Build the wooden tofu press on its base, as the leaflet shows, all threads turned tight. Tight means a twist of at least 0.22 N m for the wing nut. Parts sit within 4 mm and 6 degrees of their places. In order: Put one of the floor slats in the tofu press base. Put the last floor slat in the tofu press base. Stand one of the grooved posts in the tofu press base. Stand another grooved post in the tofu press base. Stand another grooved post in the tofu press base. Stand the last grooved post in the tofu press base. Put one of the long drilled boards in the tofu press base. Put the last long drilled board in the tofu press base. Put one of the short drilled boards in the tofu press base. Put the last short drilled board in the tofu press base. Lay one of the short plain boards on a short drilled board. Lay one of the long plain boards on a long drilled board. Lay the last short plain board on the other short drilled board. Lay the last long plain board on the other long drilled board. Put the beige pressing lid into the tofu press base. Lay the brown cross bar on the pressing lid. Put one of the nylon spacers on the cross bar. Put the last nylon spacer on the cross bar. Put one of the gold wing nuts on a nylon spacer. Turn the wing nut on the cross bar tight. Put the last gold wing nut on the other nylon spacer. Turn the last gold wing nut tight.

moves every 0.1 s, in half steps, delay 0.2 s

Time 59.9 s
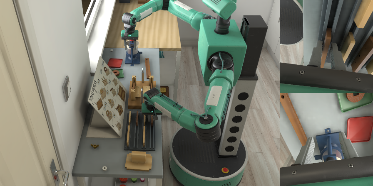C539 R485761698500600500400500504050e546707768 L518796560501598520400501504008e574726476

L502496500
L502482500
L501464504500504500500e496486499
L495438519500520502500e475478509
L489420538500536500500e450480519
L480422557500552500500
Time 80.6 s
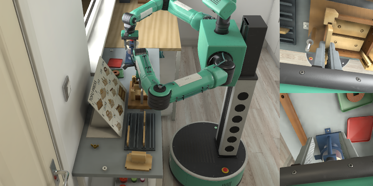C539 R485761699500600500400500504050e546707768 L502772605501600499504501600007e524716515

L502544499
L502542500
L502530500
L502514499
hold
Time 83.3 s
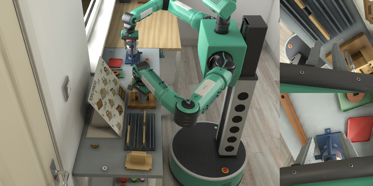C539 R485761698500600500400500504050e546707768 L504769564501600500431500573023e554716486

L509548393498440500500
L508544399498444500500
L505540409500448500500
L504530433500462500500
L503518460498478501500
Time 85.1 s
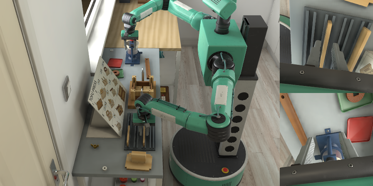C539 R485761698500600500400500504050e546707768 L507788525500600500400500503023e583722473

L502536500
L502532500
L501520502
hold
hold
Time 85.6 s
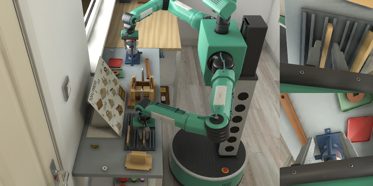C539 R485761698500600500400500504050e546707768 L507795525500600500400500503023e583723473

L502496500
hold
hold
L502498500500500500477
hold
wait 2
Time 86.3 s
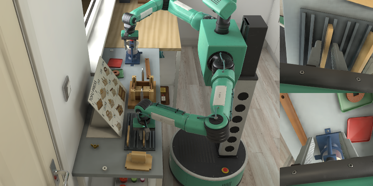C539 R485761698500600500400500504050e546707768 L507796525500600500400500503011e582723473

L501488502
L501472502
L502446507
L505418515e494482501
L507406539e479480503
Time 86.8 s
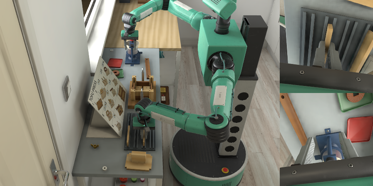C539 R485761698500600500400500504050e546707768 L506793525500600500400500503007e583723473

L510414570e460484511
L514436596e440488521
L516462613e423488529
L517480619e413492537
L516488621500502498500e405492545
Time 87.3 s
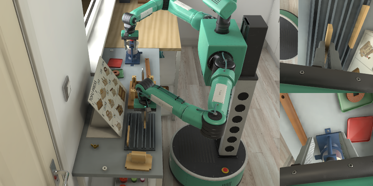C539 R485761698500600500400500504050e546706768 L508772539500600500400500503007e576719475

L516490621e404490551
L518490622500500500500e401486563
L518490622
L518488622
L516488621
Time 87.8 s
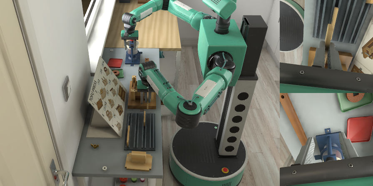C539 R485761698500600500400500504050e546707768 L512769572500600499400500504007e551715488

L516490621
L517492617e421488600
L517496611e432484603
L513506583500500500500e451496583
L508522543
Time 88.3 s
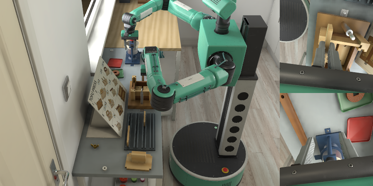C539 R485761698500600500400500504050e546706768 L517766605500600499400500504007e526713513

L503522513
L502512499
hold
hold
hold
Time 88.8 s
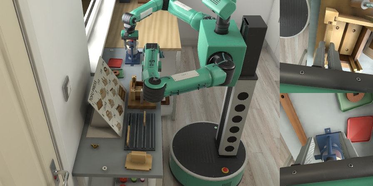C539 R485761698500600500400500504050e546707768 L518770617500600499400500503007e519714525

hold
hold
L501500496
hold
L503498497
hold
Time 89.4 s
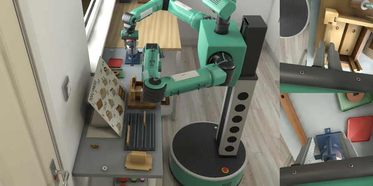C539 R485761699500600500400500504050e546707768 L518770617500600499400500504007e519714525

hold
L500506500
L500512500
L502516499
L502520499
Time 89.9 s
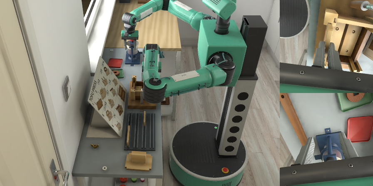C539 R485761699500600500400500504050e546707768 L518772617500600499400500504007e519715525

L502532499
L502542500
L502540500
L502528499
L502512499
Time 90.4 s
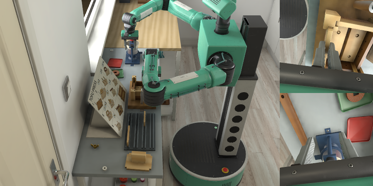C539 R485761699500600500400500504050e546707768 L518780617500600499400500504007e519719525

hold
hold
L500500498500500500511
hold
hold
hold
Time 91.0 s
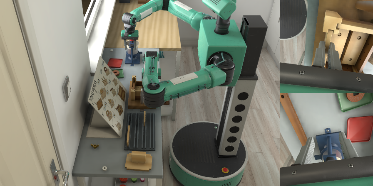C539 R485761699500600500400500504050e546707768 L518783617500600499400500504010e519721525

L502488499
L502472499
L499458479
L493450445
L484458410500500500505e552474418
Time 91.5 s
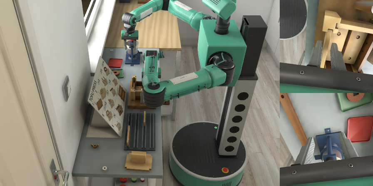C539 R485761699500600500400500504050e546707768 L518780617500600499400500504018e519720524

L481478389e569488401
L481492380e579500400
L480496378500500500500
L477502379
L477506379500500502500
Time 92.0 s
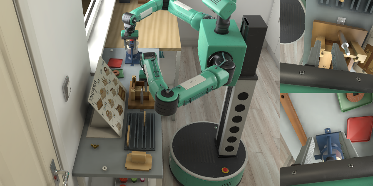C539 R485761698500600500400500504050e546707768 L513772589500600499400500503023e540716497

L481528397
L489560423
L494572457500500500500e527522484
L496558483e507512496
L500532498
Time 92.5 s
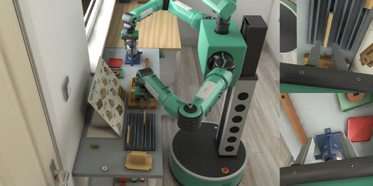C539 R485761698500600500400500504050e546707768 L508779564500600500400500504023e556720484

L503512503
hold
hold
hold
hold
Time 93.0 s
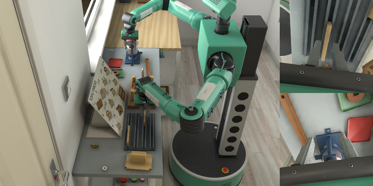C539 R485761698500600500400500504050e546707768 L508788561500600500400500503023e558722483

hold
L501496502
hold
L501498502
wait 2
L502514500
L502532500
L502538500
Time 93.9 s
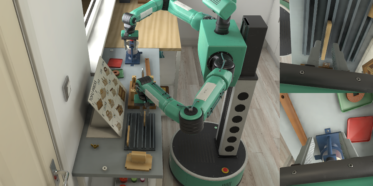C539 R485761698500600500400500504050e546707768 L507788562500600500400500503023e557722484

L500532500
L502518500
hold
hold
hold
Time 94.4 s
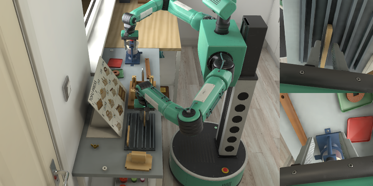C539 R485761698500600500400500504050e546707768 L507796562500600500400500503023e557725484

L502498500498500500477
hold
hold
hold
L502490500
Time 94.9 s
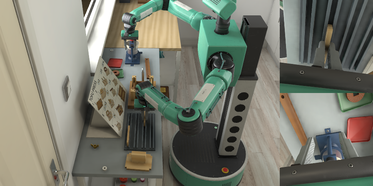C539 R485761698500600500400500504050e546707768 L508796562501600499400501503007e556725484

L502472500
L503444505502496500500
L508412516500490500500
Re497500497 L519402540500478500500e476464515
L533414570500462500500
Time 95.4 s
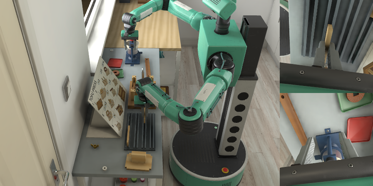C539 R485761698500600500400500504050e546707768 L508787563500600500400500501007e557723484

L543438595500448498500
L546466610500438498500
L540482616500432498500e412480578
L531486620500428500500e405482595
L514486623500428500500e408484608
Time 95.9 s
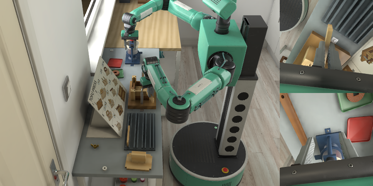C539 R485761698500600500400500504050e546707768 L517770585500600499409500458007e544716494

L493490624502428500500e417486614
L477490622502430499500e430490613
L461486618502432500500e441486618
L455490611502434500500e453490610
L454494606502438500500
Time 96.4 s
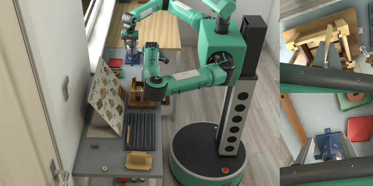C539 R485761699500600500400500504050e546707768 L516767619500600499455499410007e520711523

L462506581501452502500
L480522542501474502500
L491524510502490500500
hold
L501502496
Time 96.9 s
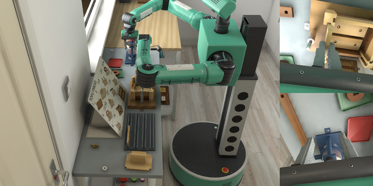C539 R485761699500600499400500504050e546707768 L507769641500600499496499400007e511710548

hold
hold
L500498498
L501498496
L501498494
hold
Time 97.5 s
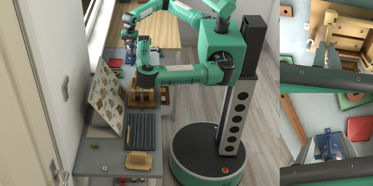C539 R485761699500600500400500504050e546707768 L507770641500600499496499400007e511711548

L501498496
hold
hold
L502506500500500502500
L502512500
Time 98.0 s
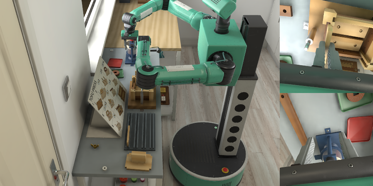C539 R485761699500600500400500504050e546707768 L507770640500600499496499400007e511711547

L502516500
L500518498
L501532496
L503544497
L502542499
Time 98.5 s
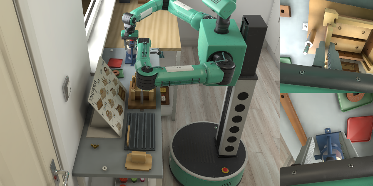C539 R485761699500600500400500504050e546707768 L507775640499600499496499400007e511713548

L500528498e499514504
L502514499e500504502
hold
hold
hold
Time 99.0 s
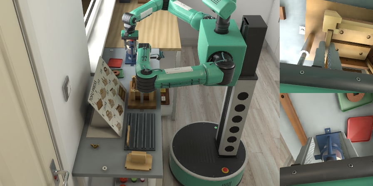C539 R485761699500600500400500504050e546707768 L507783640499600499496499400007e511718548

L501500496500500500511
hold
L502500499
hold
L502488499
L500470498
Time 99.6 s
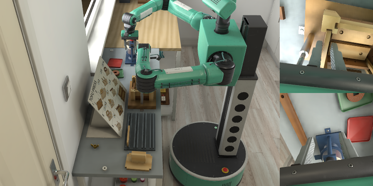C539 R485761699500600500400500504050e546707768 L507783640499600499496499400018e511718548

L495450485502504500500
L485430461502514500500
L469438433500526502505
L457474405500536500500e528492418
L450504389500542500500e536504408
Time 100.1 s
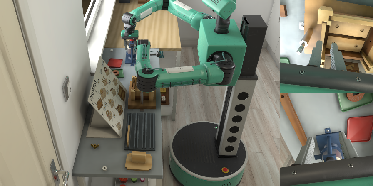C539 R485761699500600499400500504050e546707768 L505773636499600500491500400018e512713543

L447516385500544500500
L449518385500546502500
L456520385500546502500
L464520382498546501500e549512425
L471520380498548500500e552506430
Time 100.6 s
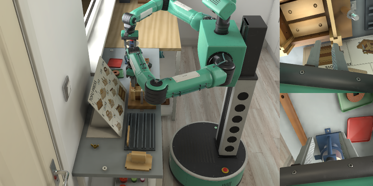C539 R485761699500600500400500504050e546707768 L491773608499600501454500411023e522714519

L480520378500548500500
L486522377500548502500
L492520377498550501500
L497520376498550501500e562510445
L503522377498548501500e566504448
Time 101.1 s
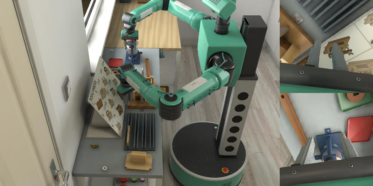C539 R485761698500600500400500504050e546707768 L483779575500600501420500440023e538718498

L507520376500548502500e567504452
L510520379500548500500
L513518386498546500500
L512514406498538501500
L509510436498526501500
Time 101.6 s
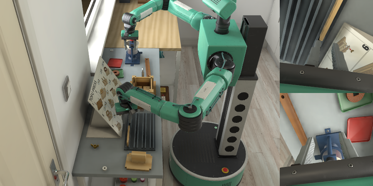C539 R485761698500600500400500504050e546707768 L484786537500600501401500486023e561721481

L504504466498514501500
L503500488
L502498499500502500500
hold
hold
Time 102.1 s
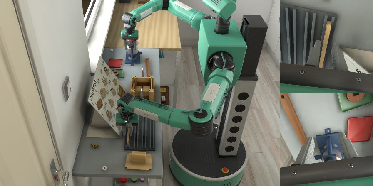C539 R485761698500600500400500504050e546707768 L485788525500600500400500503023e566721479

L503514503
L503530505500500498500
L501536504
L500532502
L502520500
